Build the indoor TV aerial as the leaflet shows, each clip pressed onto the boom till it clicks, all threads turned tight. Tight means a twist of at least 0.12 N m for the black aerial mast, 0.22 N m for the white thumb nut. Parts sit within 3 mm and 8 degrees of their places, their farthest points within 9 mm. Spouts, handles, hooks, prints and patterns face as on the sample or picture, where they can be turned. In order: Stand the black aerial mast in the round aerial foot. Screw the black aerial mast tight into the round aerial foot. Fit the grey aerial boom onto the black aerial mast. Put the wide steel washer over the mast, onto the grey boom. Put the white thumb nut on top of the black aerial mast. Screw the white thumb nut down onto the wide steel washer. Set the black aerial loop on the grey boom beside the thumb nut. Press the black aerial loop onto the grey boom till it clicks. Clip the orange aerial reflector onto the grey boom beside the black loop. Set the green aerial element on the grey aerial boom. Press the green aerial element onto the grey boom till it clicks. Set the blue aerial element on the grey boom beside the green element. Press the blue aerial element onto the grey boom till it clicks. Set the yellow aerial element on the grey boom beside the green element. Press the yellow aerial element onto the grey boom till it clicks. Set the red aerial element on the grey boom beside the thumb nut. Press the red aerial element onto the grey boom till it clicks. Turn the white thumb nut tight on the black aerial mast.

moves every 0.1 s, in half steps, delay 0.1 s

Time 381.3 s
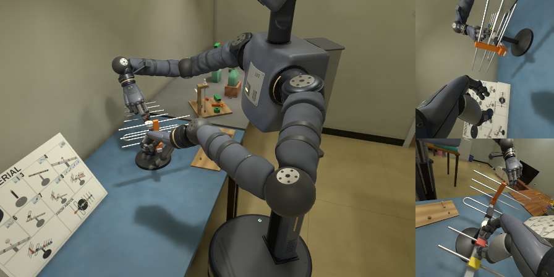C534 R435650522522597508534500406025t515527625i524567626m506567625r490541557l478541552e476622582 L455642430440578479551517416028t515475624i524432626m506432625r490460566l479461559e539600352

R503490520520500509500r500500503l500500502e498476514
R503498522522500509500r500500502l500500503e497470518
R503502518516500504500r500500502e498476514
R502512510510500502500r500500502l500500503
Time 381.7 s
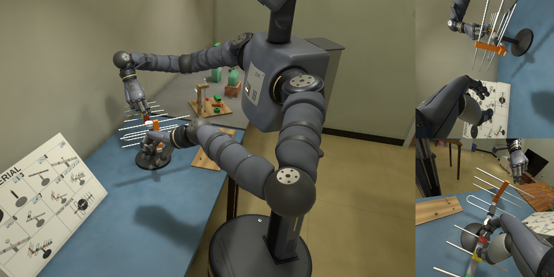C534 R435648526517597520533513407027t515525625i524568626m506568625r490540562l479539556e475618585 L455642430440578479551517416028t515475624i524432626m506432625r490460566l479461559e539600352

R500522502r500500502
R500526500r500500502
R500528500502500498500m500503502r500500502l501500501
R498534504m500505503
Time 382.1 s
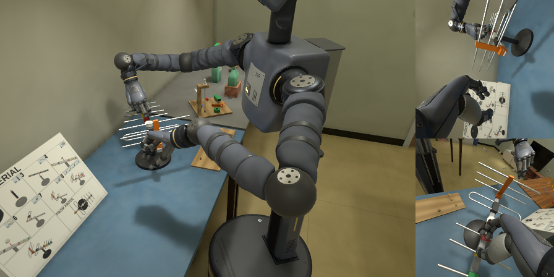C534 R436650527515596523533517407025t515525625i524568626m506564623r490540565l478539559e476617585 L455642430440578479551517416028t515475624i524432626m506432625r490460566l479461559e539600352

R496540506m500508505
Rm500511506
Rm499514508
R494520512m499516509
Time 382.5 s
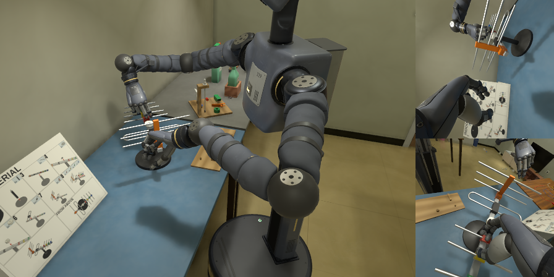C534 R436651526515596523533517407023t515525625i524568626m506559620r490540566l479539560e476618585 L456641430440577480551518416028t515475624i524432626m506432625r490460566l479461559e539600352

R494506512m499518510 L492502504
R496496508504502498500m499519509
R498488502500500498500m499517507
R498492490490500496500m500516505
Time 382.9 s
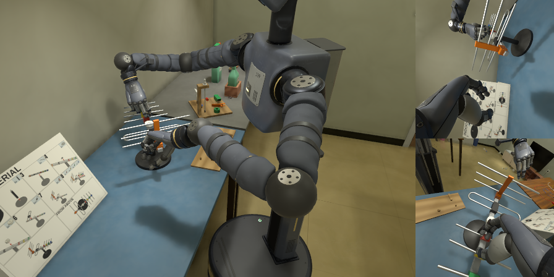C534 R435650527515596523533517407026t515525625i524568626m506565625r490540566l479539560e475617585 L455642430440578479551517416028t515475624i524432626m506432625r490460566l479461559e539600352

R499500478482500494500
R499508476478500491500m501508501
R497512480480500491500m501495498
R498522488488500496500m500489496
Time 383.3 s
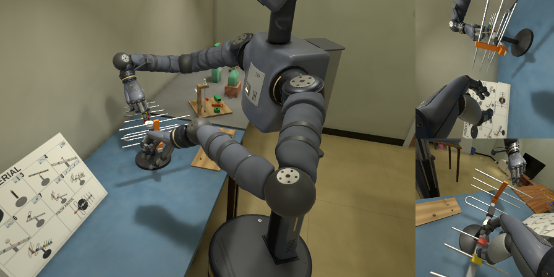C534 R435649524520597513534506406034t515525625i524568626m506581630r490540566l479539560e475619584 L455642430440578479551517416028t515475624i524432626m506432625r490460566l479461559e539600352

R500530496t500505500i500495500m500485496
R502524500i500494500m500489498
R502512500t500505500i500494500m500493499
Rt500505500i500494500m500494500
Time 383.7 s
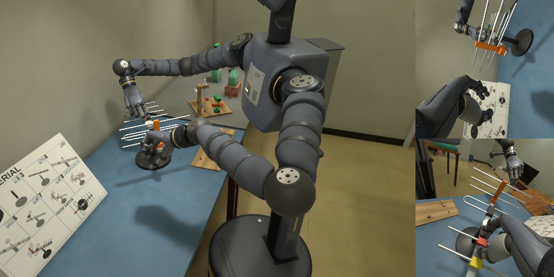C534 R435654522522597508534500406022t515528625i524564626m506566626r490540566l479539560e476621583 L455642430440578479551517416028t515475624i524432626m506432625r490460566l479461559e539600352

Rt500504500i500494500m500494500
Rt500505500i500494500m500495500
Rt500502499i500498499m500499499
Rt501509497i499495498m500496498r500500499l500500499
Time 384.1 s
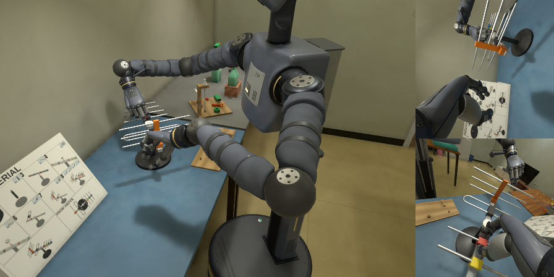C534 R435654522521597508534500406013t515531625i524559626m506560626r490540566l479539560e476622583 L455642430440578479551517416028t515475624i524432626m506432625r490460566l479461559e539600352

Rt501517494i498492496m500493496r500500497l500500497
R500498500t502522492i497489496m499490496
R500496500t502520493r500500497
R500494500r500500497l501501498
Rl501501498
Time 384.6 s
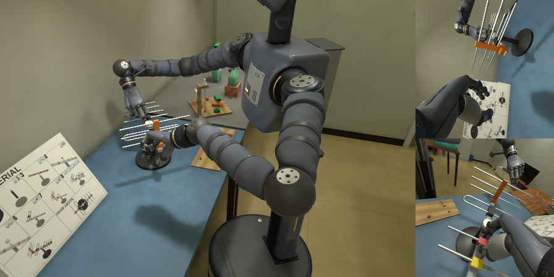C534 R435654522521597508534500406011t515533624i523558625m506560625r490540563l479539557e476622583 L455642430440578479551517416028t515475624i524432626m506432625r490460566l479461559e539600352

Rr500500497l501501498
Rr500500497l500500498
Rt502515495i499492497m500493497r500500498
R500498500t501505499i500497499m500498499r500500501l500500501
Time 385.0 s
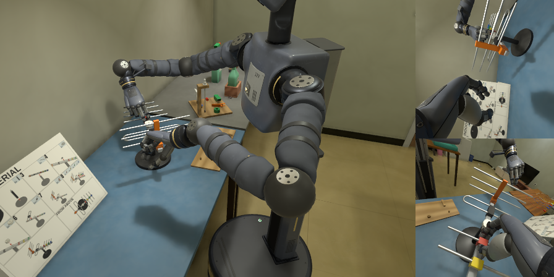C534 R435654522521597508534500406011t514533624i523558626m506559625r490540560l479540554e476622583 L455642430440578479551517416028t515475624i524432626m506432625r490460566l479461559e539600352

R500500500t500499500i500501500m500501500
Rt500498500i500502500m500502500
R500496500t500501500i499500500m500500499
R500480500t500500499i500501500m500501500
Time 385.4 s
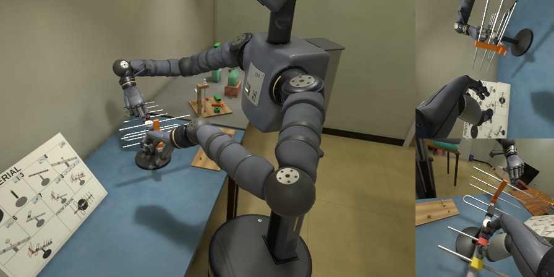C534 R435654522521597508534500406014t514531625i523560626m506561626r491540561l479540555e476622583 L455642430440578479551517416028t515475624i524432626m506432625r490460566l479461559e539600352

R500464500t500495500i500507500m500506500r500500501
R500456500498504508500t501484499i500516499m500514500r500500502l500500502
R498456498496508516500t501478500i500523500m500522500l500499503
R494456500493512524500t501483500r500500502
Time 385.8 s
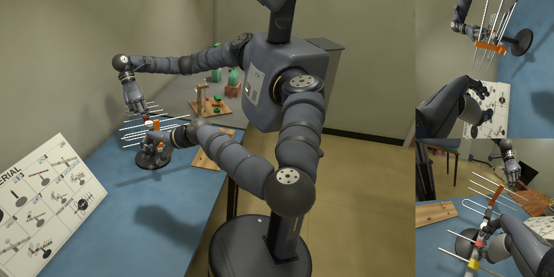C534 R434648522519598507533500405026t514526624i523566626m506567625r491540561l479540556e476619584 L455642430440578479551517416028t515475624i524432626m506432625r490460566l479461559e539600352

R488458500491514528500t500491500r500500502l500499502e519480535
R484460500491516532500
R480462497491516532500m501501500r499500502l500500501
R480466497489516532500
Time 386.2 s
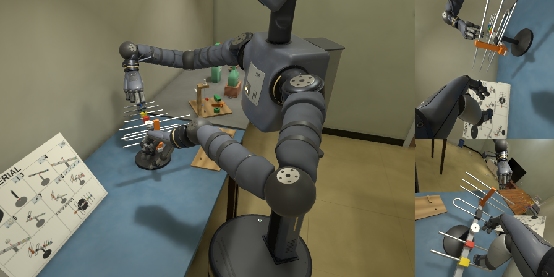C534 R431638521499600500523501403060t515509624i523584626m506584625r491540564l479539559e480616591 L455642430440578479551517416028t515475624i524432626m506432625r490460566l479461559e539600352

R478466497489516532500r500500502
R476466499491516532500r500500501
R474468499491516532500
R474470499491514532500
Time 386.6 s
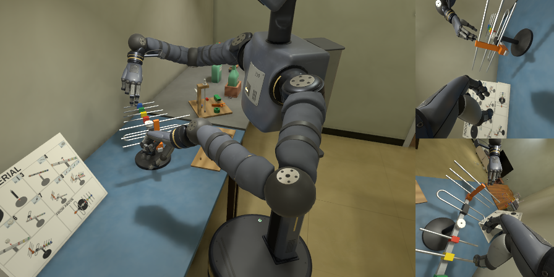C534 R426631521476597495511498401060t515509624i523584626m507584625r490540566l478539559e484614596 L455642430440578479551517416028t515475624i524432626m506432625r490460566l479461559e539600352

R474470499491514532500
R478472497491514528500
R480478499493512524500
R484482500493508520500
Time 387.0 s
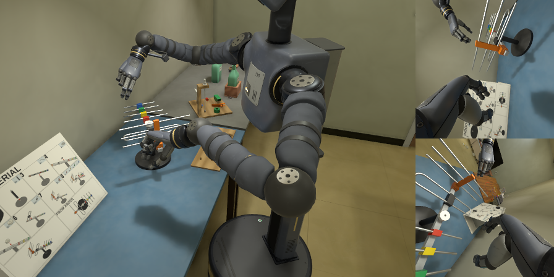C534 R419624520454588493501492400060t515509624i523584626m507584625r490540566l478539559e488613600 L455642430440578479551517416028t515475624i524432626m506432625r490460566l479461559e539600352

R488488498496506514500
R494494500498504508500
R498498500
hold
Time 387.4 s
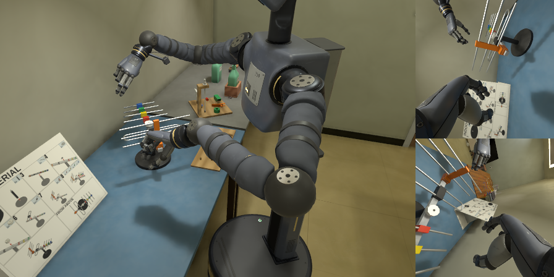C534 R416621520444583492497489401060t515509624i523584626m507584625r490540566l478539559e490613602 L455642430440578479551517416028t515475624i524432626m506432625r490460566l479461559e539600352

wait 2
Lt500504501i499495501m500504498
Lt500515502i497482502m499516486
Lt500528501i496470500m499524468
Lt501532498i494470497m500519458
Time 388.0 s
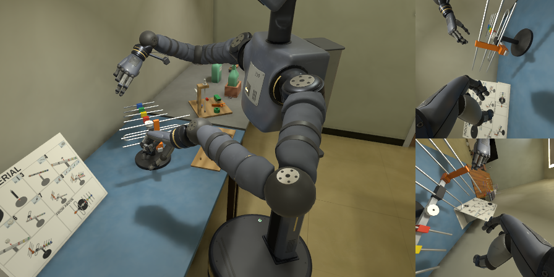C534 R416621520444583492497489401060t515509624i523584626m507584625r490540566l478539559e490613602 L455642430440578479551517416032t515479625i523426627m506438622r490460566l479461559e539600352

Lt501524497i494480496m501508465
Lm501502483
Lm501501494
Lm500500497
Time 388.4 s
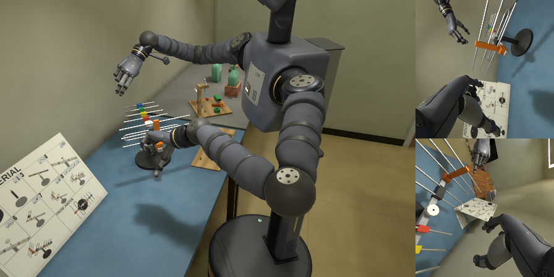C534 R416621520444583492497489401060t515509624i523584626m507584625r490540566l478539559e490613602 L455642430440578479551517416070t515510624i516395624m506456578r490460566l479461559e539600352

hold
Rt500498500i499504500m499495498
Rt500492501i497511501m498481489
Rt500484500i494517499m499463470
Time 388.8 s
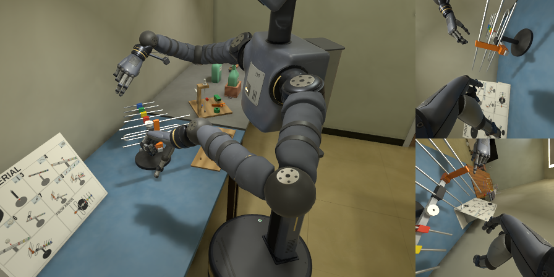C534 R416621520444583492497489401061t515508624i523586626m506582624r490540566l478539559e490613602 L455642430440578479551517416071t516512623i516395624m506456575r490460566l479461559e539600352

Rt501482499i494517498m500466456
Rt501487498i495511497m502480461
hold
hold
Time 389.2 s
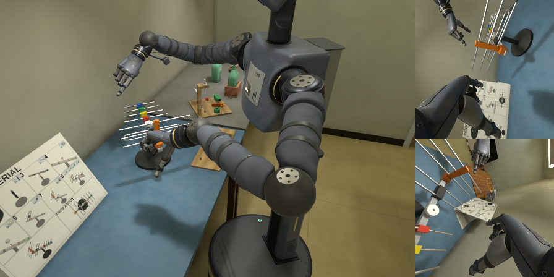C534 R416621520444583492497489401070t515489623i516605624m506544578r490540566l478539559e490613602 L455642430440578479551517416071t516512623i516395624m506456575r490460566l479461559e539600352

hold
hold
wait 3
R508506498500500502500t499511501i499487502 L509522518498506504500t499490501i499505501
R518514495502500504500t499517501i499481502 L519546537496514506500t499484501i499511501
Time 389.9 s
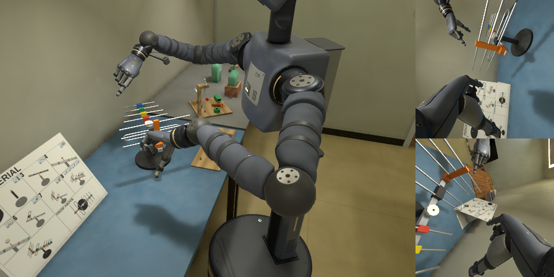C534 R416621520444582492497489401071t516488623i515606623m506544575r490540566l478539559e490613602 L455642430440577479551517416071t516512623i516395624m506456575r490460566l479461559e539600352

R524518493504502504500t500516501 L533564551494520506500i500512501
R528520491504502506500t500513500i500488500 L540572559494522508500t500498501i500504501e490548516
R534526489504500508500t500514500i500488500 L544578563494522508500t501489501i501513501m500500498r500500498l500500499
R536530489504500508500t500505500i501497500 L544576565494522508500t500495500i500503500m500500499r500499500l500500501
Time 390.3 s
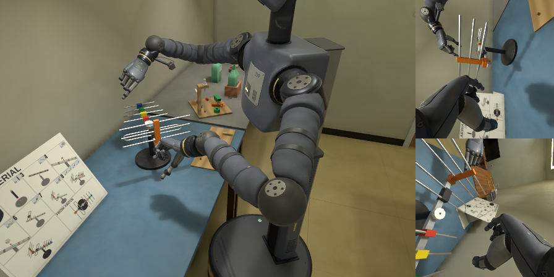C534 R422625518441580495497491400042t515507624i515585625m506544575r490540566l478539559e493613604 L462656442433573485537516408053t515499625i515406626m506456575r490460566l479461559e537609355

R536532489504500508500t500511500i501492500m500500498r500501499l501500499 L536576569492524508500t501485499i501513500m500500498r500500498l500500499
R536532489504500508500t500503500i500496500m500500499r500501500l501500501 L528574573492524508500t501480497i501517499m500500497r500500497l501500497
R536534487504500508500i500496500 L512570578494524508500t500506499i500498499m500500501r500500501l501500500
R534534487504500508500t500502500i500496500r500500501l500500501 L500566584494522508500l500500501
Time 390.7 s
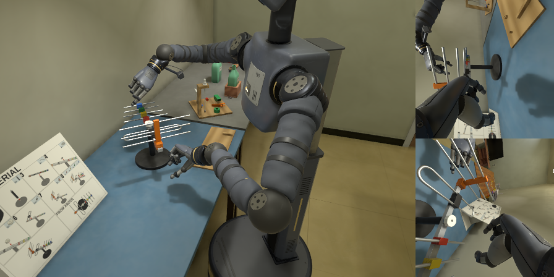C534 R429632516436576497497494400028t515517624i515577625m507544573r490541565l479539559e498614607 L469672458428569493520512403025t516480624i516424626m506456572r490460563l479461557e534623362

R532536487504500506500t500501500i500501500m500500501 L485558590494522508500r500500502l500500502e444546562
R530534489504500506500t500501500i500501500 L475550591494524508500r500500501
R526532489504500506500t500499500 L465542591492524508500t500502500
R524530489504502506500 L461538591492524506500
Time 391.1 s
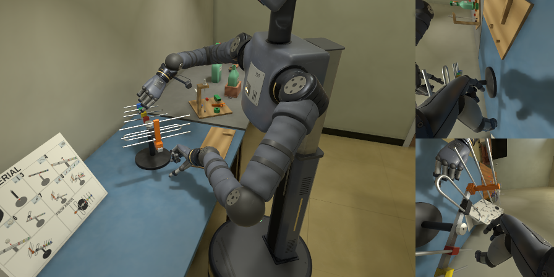C534 R436639513432573500497497400027t515518624i515577625m506544574r490540566l479539560e501616608 L465684477423564503502507400047t515496624i515411625m506456574r490460566l479461559e523633375

R520528489502502506500 L457532591494522506500
R518526491502500506500 L453528589494522508500
R516524492502500504500 L458522581494520508500
R514520492502500504500 L462514569496518506500
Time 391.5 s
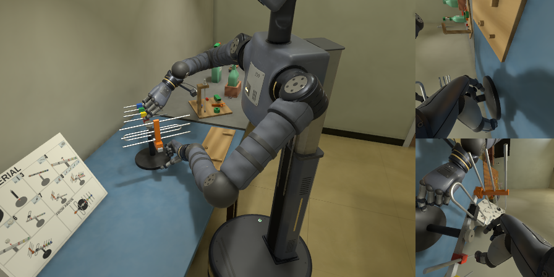C534 R440645511428570501497498400028t515517624i515577625m506544574r490540566l479539560e504620607 L455691497421560512486501401047t515496624i515411625m506456574r490460566l479461559e509636392

R512516492502500504500 L470510555
R510512494502500502500 L479506541500504500500
R504506496502500502500 L489502522e483492526
L496500506
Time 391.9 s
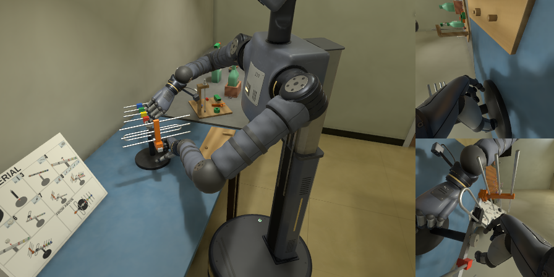C534 R442648510427568502496500400028t515517624i515577625m506544574r490540566l479539560e505623607 L449693509421559517479500402047t515496624i515411625m506456574r490460566l479461559e502635405

hold
hold
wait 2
R498508500 L502504500
R496516500500502500500 L502510500
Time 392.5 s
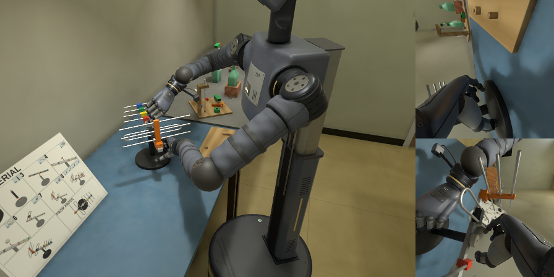C534 R442648510427568503496500400028t515517624i515577625m506544574r490540566l479539560e505624606 L449693509421559517479500402047t515496624i515411625m506456574r490460566l479461559e500634406

R496520500500504500500 L500514498
R496520500500504500500 L500518496i501499501
R494520500 L498522496
R494520502500502498500t500504500i500496500 L496526494t504499501i503499501
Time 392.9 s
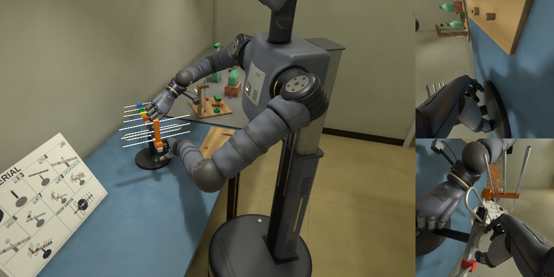C534 R442652510427568504494500400028t515517624i515577625m506544574r490540566l479539560e506626605 L450694509420558517479500402047t512496624i513411625m506456574r490460566l479461559e502636406

R494514502t500505500i500495500 L496528494
Rt500505500i500495500 L496530494t507499501
Rt500504500i500495500 Lt508499501i505499501
Rt500504500i500495500 Lt509499501
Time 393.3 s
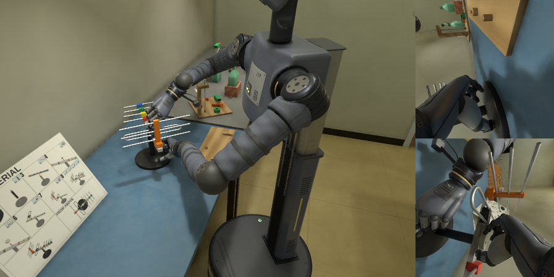C534 R442655510427568505493500400022t515521624i515573625m507544574r490540566l479539560e506627605 L450694509420557518479501402047t510496624i512411625m506456574r490460566l479461559e503637406

Rt500504500i500495500 Lt510499501i506499501
Rt500504500i500495500 Lt508498501i505500501
Rt501507498i501492498 Lt506489500i504510500m500500498r500500498l500500499
Rt502524493i503476492m500500497r500500497l500500498 Lt506479499i504520499m500500497r500500497l501500497
Rt504538484i506463482 L494528496t506469497i505530497m500500497
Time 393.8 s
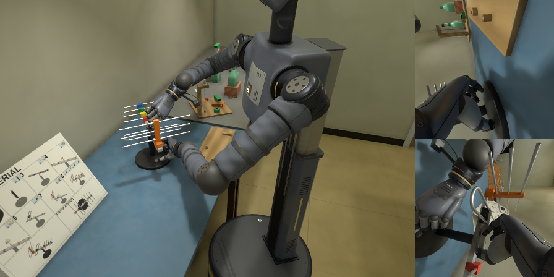C534 R442655510427568505493500400017t515524625i515568626m507544574r490540566l479539560e506627605 L450694508420557518480502402047t510496624i512411625m506456574r490460566l479461559e503638405

R494502502498502500500t505542481i508460479m500500497r500500497l501500497 Lt507473498i505527498m500500497r500500497
R494500500500512500500t505543480i508459479m500500497r500500497l501501497 Lt508486499i504518499m500500497r500500497l501500497
R494502498500522500500m500500497r500500497 Lt509497501i504511500m500500497
R492500498500526500500t505541481m500500497r500500497l500500498 Lt508501501i503507500m500500497r500500497
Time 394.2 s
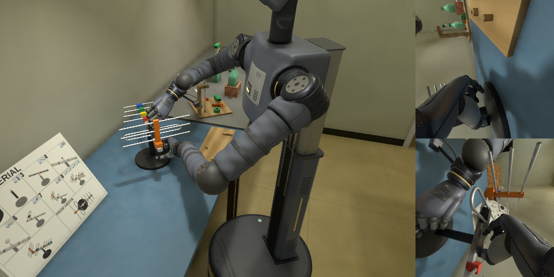C534 R442655510427568507490500400013t516527624i515567625m507544571r490540563l479540557e506629604 L450694509420557519479502402033t507483624i512415625m506456570r490460562l479461556e503638406

R492500500500526500500t504540481i508459478m500500497r500500497l500500498 Lt508504501i503505500m500500497r500500497l500500498
R490502500500526500500 Lt509506501i503503501m500500497r500499498l500499499
R490502500500524500500t504539481m500500497r500501497l500501498 Lt509508501i503501501
R490500502500516500500 Lt509509501m500500501r499498501l500499501
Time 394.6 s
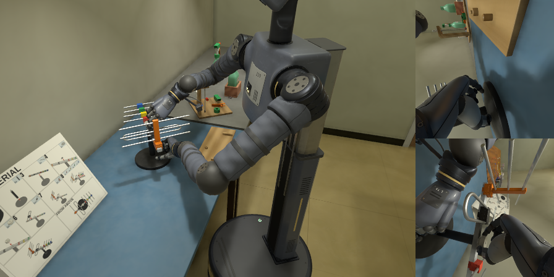C534 R442655510430569519473499404012t515528624i516566625m507544567r490540559l479540554e506639597 L450694509420557519479502402033t506483624i512414625m506456566r490460559l479461553e503638406

Ri507460479m500500497l500501498 Lt508509501i503500500m500500503r499499502l500500502
Li503500500m500500504r500500503l500500502
R490500506502502502500m500501498r499501499 Lt508507501i503500500m500500503l500500502
Lt508507501m500500503r500500502l500500502
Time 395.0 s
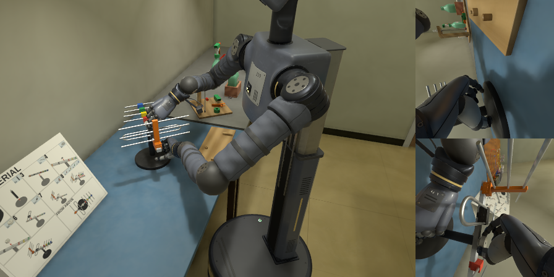C534 R442655509431569524467499406012t515528624i516566625m507544564r490541557l478541552e506642594 L450694509420557519479502402038t507487624i512413625m506456568r490459561l479460555e503638406

Li503500501r500500502
Rt504531488i505469487r500501499 Li503500501m500500502l500500502
R492502504t501511497i501489497r501500500
Rt500499500i501501500 Lm500500501r500500501
R494500504t500498500i501502500r500499500
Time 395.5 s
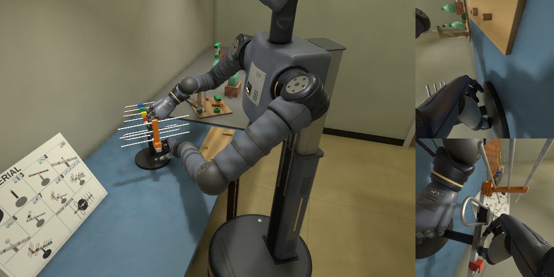C534 R442655509431568524467500406013t515527624i515566625m507545563r490542556l478541552e506642593 L450694509420557519478502402041t507490624i512412625m506456572r490459563l478460557e503638405

Rt500498500i500503500 Lm500500501l501501501
R492502504t500497500i500503500
R490504504500498498500t500492500i500507500m500499505r500500503l500499502
R490502506500490498500t500494500i499508500m500498507r500499504l500498505
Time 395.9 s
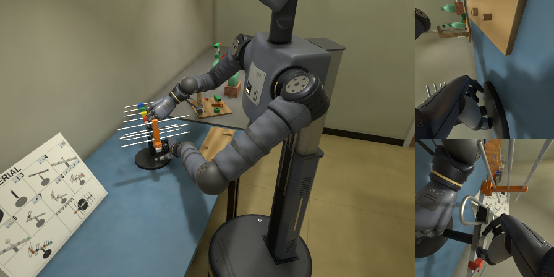C534 R442654510431568525466499406018t515524624i516570625m507545563r490541557l478541552e506642593 L450694509420557519478502402041t508490624i512412625m506456572r490459564l479461558e503638405

R492500506500480500500i499506500m500499508r500501505l500499504
R492502506500478500500i499500500m500500506r500499506 Lr500500501
R494504504498480498500m499500504l501500502
R494502502i500497500
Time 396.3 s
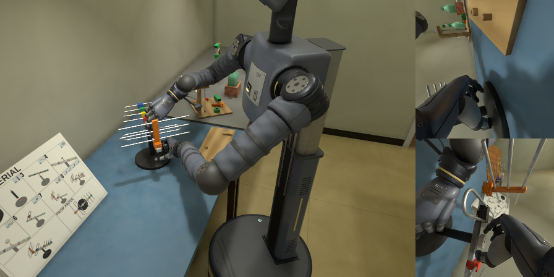C534 R441654510428568517477500403026t515519624i515577625m507543571r490541562l478540556e506636599 L450694509420557519478502402041t508491624i512412625m506456573r490459564l479461559e503638405

R496502502500496500500t500501500m500500502r500500502l500500502
Rl500500502
Rt500504500i500497500l500499502
Rt500504500i500496500
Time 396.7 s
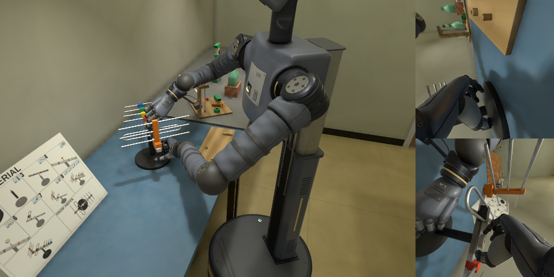C534 R441654510428568513482500402025t515519624i515574625m506543574r490540566l478540558e506633601 L450694509420557519478502402041t508491624i512412625m506456573r490459565l479461559e503638405

Rt500504500
Rt500504500i500497500
Rt500504500i500496500
Rt500504500
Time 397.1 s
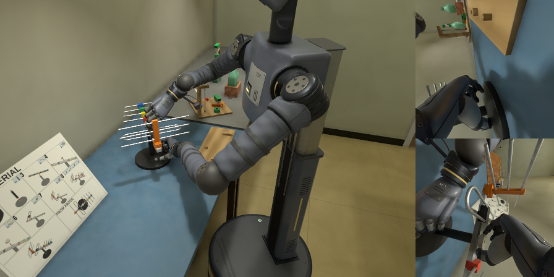C534 R441654510428568513482500402019t515523624i515571625m507543574r490540566l478539559e506633601 L450694509420557519478502402041t508491624i512412625m506456573r490459565l479461559e503638405

Rt500506499i500494499
Rt502520494i503480494m500500497r500500498l501501498
Rt504533487i505468487r500500497
Rt504537484i506464484m500500497l501501497
Rt505540481i507461481m500500497r500500497
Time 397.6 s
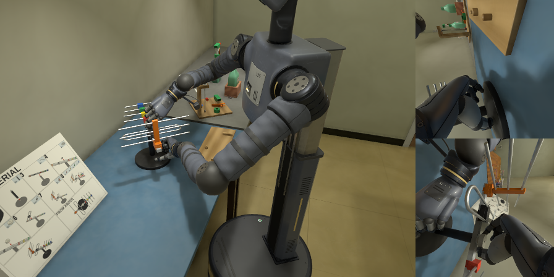C534 R440654510428568513482500402013t515527624i516568625m507543572r490540564l479540558e506633601 L450694509420557519478502402041t508491624i512412625m506456573r490459565l479461559e503638405

Rt505539482i507462481m500500497r500500497l500500498
Rt505540481i507460480m500500497r500500497l500500498
Ri508460480m500500497r500500497l500500498
hold
Rm500500497r500501497l500501498
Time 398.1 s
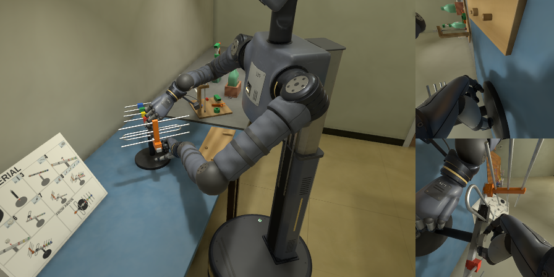C534 R440654510428568513482500402012t515528624i515568625m507544567r490540560l479540554e506633601 L450694509420557519478502402041t508491624i512412625m506456573r490459565l479461559e503638405

R498500498500502498500
R498500498500510498500m500500497l500501498
R498500496500516500500m500501498r499501498l500501498
R498500496500520500500
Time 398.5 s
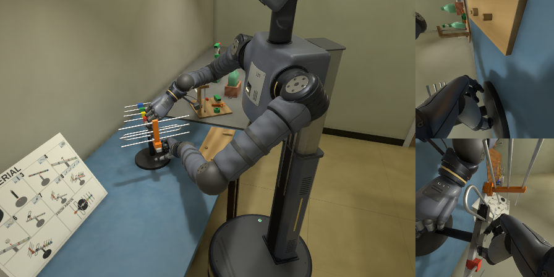C534 R440654510429568516477500403012t514528624i515568625m507544564r490541557l479541552e506634600 L450694509420557519478502402041t508491624i512413625m506456573r490459565l479461559e503638405

R498500496498522500500
R498500496498522500500m500501499r500502499
R498500496500518500500
hold
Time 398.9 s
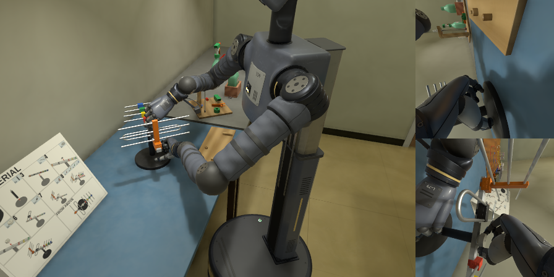C534 R440654510432568526463499407013t513528624i515567624m507545563r490542556l478542551e505642593 L450694509420557519478502402041t508491624i512413625m506456573r490459565l479461559e503638405

R500500496500506500500t508540480i507462481
hold
R502500498
Rt511540481i506463482
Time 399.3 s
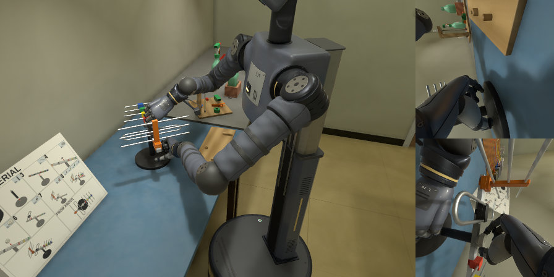C534 R440654510432568529460499408011t511529623i516566624m507545563r490543556l478542551e505644591 L450694509420557519478502402041t508491624i512413625m506456573r490459565l479461559e503638405

R502500496500510498500
R502500496500520498500
R502500494502524498500
R502500494502522498500
